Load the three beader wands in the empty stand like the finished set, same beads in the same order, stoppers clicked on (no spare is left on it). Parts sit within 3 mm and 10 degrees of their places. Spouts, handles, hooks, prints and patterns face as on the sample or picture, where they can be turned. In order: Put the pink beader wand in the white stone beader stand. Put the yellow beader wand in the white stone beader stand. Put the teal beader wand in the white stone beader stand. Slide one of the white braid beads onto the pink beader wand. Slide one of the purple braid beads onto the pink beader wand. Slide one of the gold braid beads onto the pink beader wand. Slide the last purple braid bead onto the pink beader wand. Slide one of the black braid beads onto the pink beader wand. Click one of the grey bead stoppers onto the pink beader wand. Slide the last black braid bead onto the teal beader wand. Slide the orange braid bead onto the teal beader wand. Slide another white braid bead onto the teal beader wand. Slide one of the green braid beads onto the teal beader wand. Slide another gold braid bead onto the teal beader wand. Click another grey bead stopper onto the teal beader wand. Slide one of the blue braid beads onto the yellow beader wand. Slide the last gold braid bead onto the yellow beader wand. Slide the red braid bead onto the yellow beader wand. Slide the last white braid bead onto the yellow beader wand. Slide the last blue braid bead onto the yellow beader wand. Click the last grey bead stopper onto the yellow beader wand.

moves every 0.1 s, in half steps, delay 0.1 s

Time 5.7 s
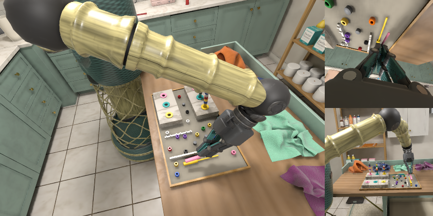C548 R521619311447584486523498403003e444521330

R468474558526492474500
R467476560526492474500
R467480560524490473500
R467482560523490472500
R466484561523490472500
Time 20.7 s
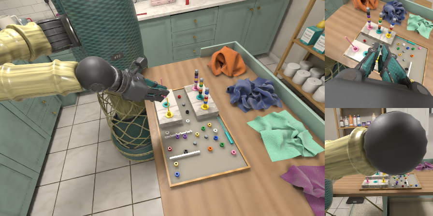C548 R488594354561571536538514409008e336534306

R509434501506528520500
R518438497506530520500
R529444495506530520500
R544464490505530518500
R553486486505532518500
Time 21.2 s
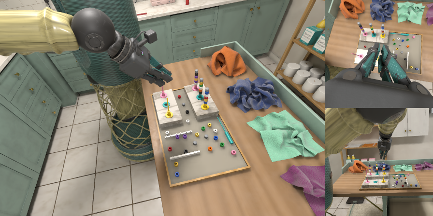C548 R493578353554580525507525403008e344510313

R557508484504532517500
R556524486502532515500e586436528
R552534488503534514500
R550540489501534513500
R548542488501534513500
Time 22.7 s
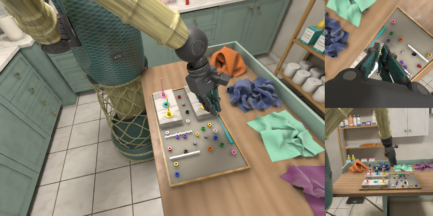C548 R532608343530594485418518446008e418477346

R541550491494536501500
R540548492493536500500
R538546493493534500500e584522555
R525538494496526500500e557524529
R512530496497516498500e534518514
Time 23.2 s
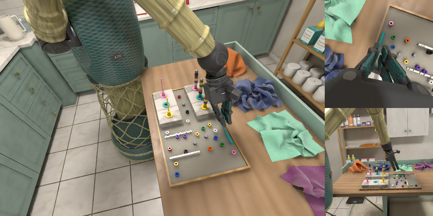C548 R543622340522593472404515475008e443481362

R503514499498508499500
hold
hold
hold
R498514499e501512487
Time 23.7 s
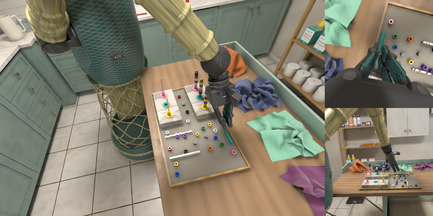C548 R544624340521593470403515480008e448483363

R498528499e502524471
R500530500e502526471
R502524501e502522478
R501516503e499518478
R502510501e497514482
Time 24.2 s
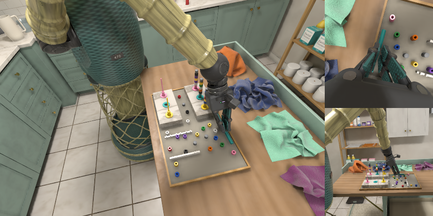C548 R543631340521593470403515480008e448489357

R500506500e497508489
Re498502496
hold
hold
hold
R500500500500500500492
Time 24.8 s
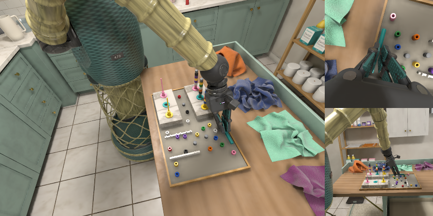C548 R544632340521593470403515480008e447491355

hold
hold
hold
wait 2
R500480500501500498500
R497460501507502497500
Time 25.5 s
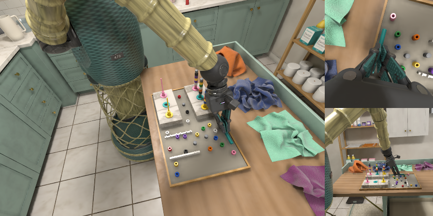C548 R544632340521593470403515480003e448491355

R493446500516506493500
R490444501525508490500
R485440502529510488500
R480438506532510487500
R472438511534510488500
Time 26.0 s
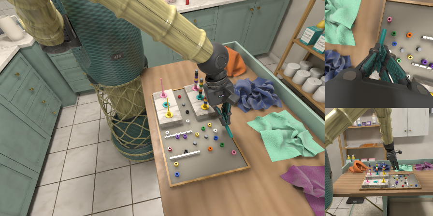C548 R541618340526595483404525489003e431488343

R465444514535510489500
R461450518534510491500
R456456522534510491500
R452462524536510492500
R447466524536510492500
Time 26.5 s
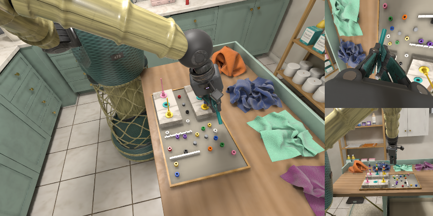C548 R532603345536593510407535508003e404493326

R444474526538510493500
R444478529536510495500
R443482530536508495500
R441486529536508495500
R439490530537508497500
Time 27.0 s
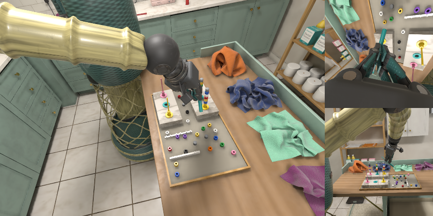C548 R517595352544583535411535529003e379505313

R440492531537508497500
R442498532537506497500
R441504534537506497500e419606468
R440512531537506497500e418616472
R441520529537504497500e426622479
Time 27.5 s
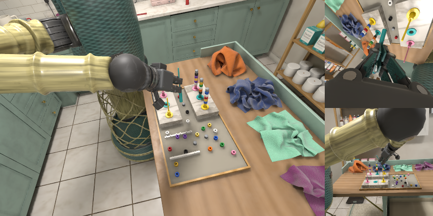C548 R501593360550566557415525546003e357526305

R450532527536504499500e439626485
R458542521535502501500e451616491
R469552516533502500500e463608495
R482558510532502501500e473608497
R491552506525502502500
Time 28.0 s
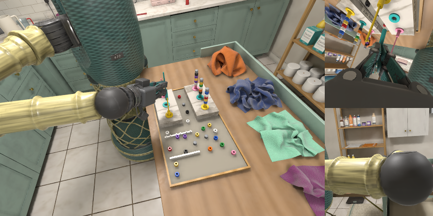C548 R488602366553544573417509555003e340556301

R496538502516500501500
R499518502507500500500e494534501
Re499522502
hold
hold
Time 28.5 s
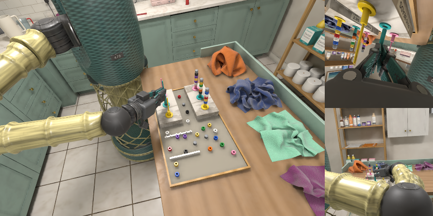C548 R486611367553534578417501556003e338571302

R501512498
R503524499499500502500e500522500
R503532499e499538502
R500534500e496534502
R499526502e501526503
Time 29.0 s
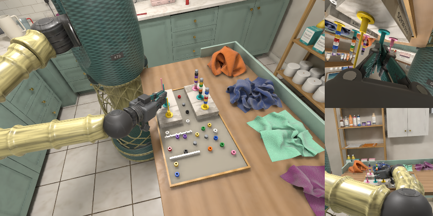C548 R487615367553535578417500556003e338576302

R502516501e502514501
R502508501e500504500
Re498496499
hold
R500506500
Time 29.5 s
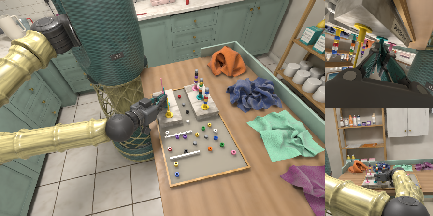C548 R487619367553534578417500556003e338580302

R500500500500500500500
hold
R502500501
hold
R502500501500500500510
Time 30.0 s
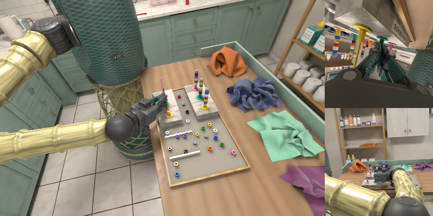C548 R487619366553534578417500556003e338580302

R500500500500500500509
hold
hold
hold
hold
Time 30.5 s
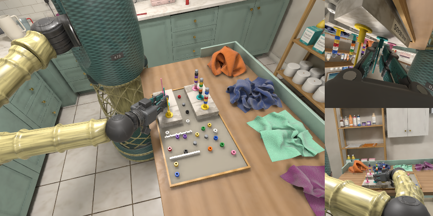C548 R487619366553534578417500556015e338580302

hold
hold
hold
R501480503496500500500
R501458503491498499500
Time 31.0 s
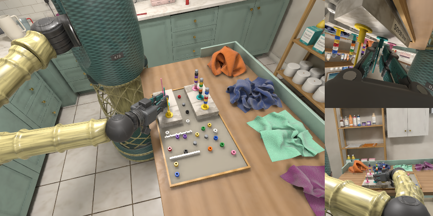C548 R487619366553534578417500556015e338580302

R502444501481494497500
R503440499471490494506
R503434499467488493500
R504432500467486493500
R507430500467484493500
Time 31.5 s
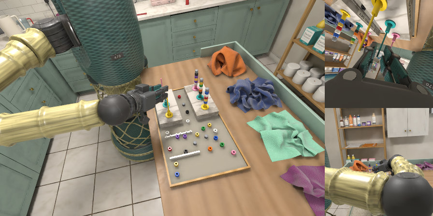C548 R487604366550547573414515549021e340563301

R509432496467484493500
R513434494467482493500
R514434492467482496500e535434505
R522440488467480496500
R529446480467480496500
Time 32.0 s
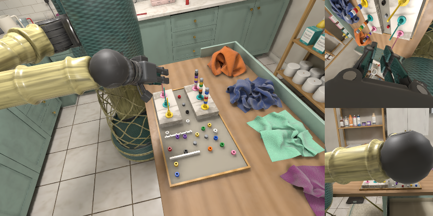C548 R489586365543566562410533527021e347542302

R540466471469478497500
R547486466471478498500
R548510464469478500500
R545526467469476500500
R540538471471476501500
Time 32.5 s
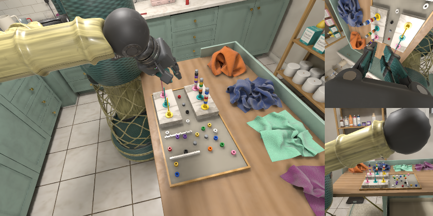C548 R500579357533581548408539497021e363530303

R535546475471476501500
R532552480471474501500
R527556484472474504500
R522560488473474505500
R517560492473474505500e553500505
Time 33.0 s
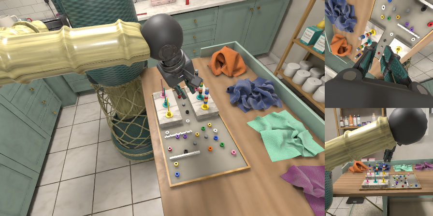C548 R510591351522592532412533465021e380527304

R513562494474472507500e553502505
R510562495476472508500
R511564497476472508500
R507562500476472508500
R504558500479474511500
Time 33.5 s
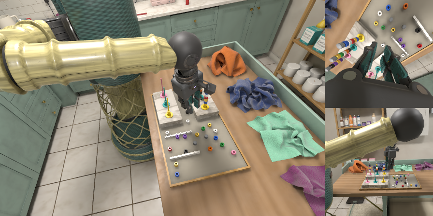C548 R513609349509599513424516437021e395527306

R503554502482476510500
R503544502487482506500
R502530501493492503500
R500514500497498501500
hold
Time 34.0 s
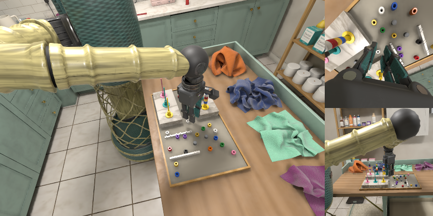C548 R514622349501600500437501423021e405528308

R499500502
hold
R500502500
R500518500
R502536501
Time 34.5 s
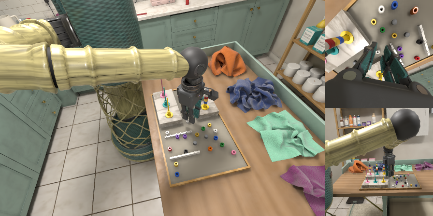C548 R514623349501600500437501422021e405528308

R502536501
R500528500e505520496
R500522500e507520497
R500520500
R500512500
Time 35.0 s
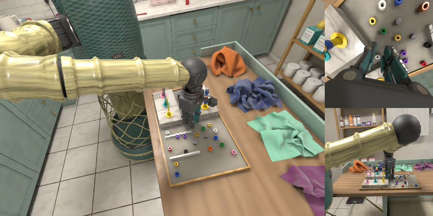C548 R514631349501600500437501422021e407533307

R499504502
hold
R500500500500500500479
hold
hold
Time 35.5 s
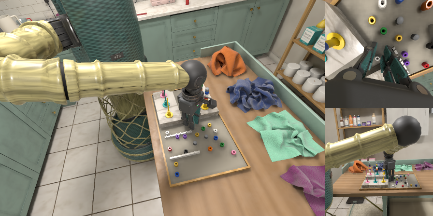C548 R514633349501600500437501422018e407534307

hold
hold
hold
R502478501
R501454503
R497432505
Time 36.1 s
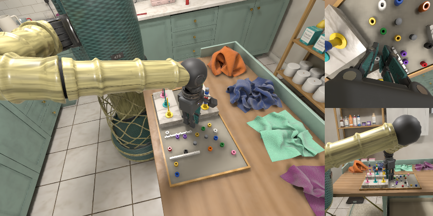C548 R514629349501600500437501422014e407533307

R493418507499502502500
R483414523502508501500
R471420539502512501500
R462430554500514500500e474452512
R455442564499514502500e475454513
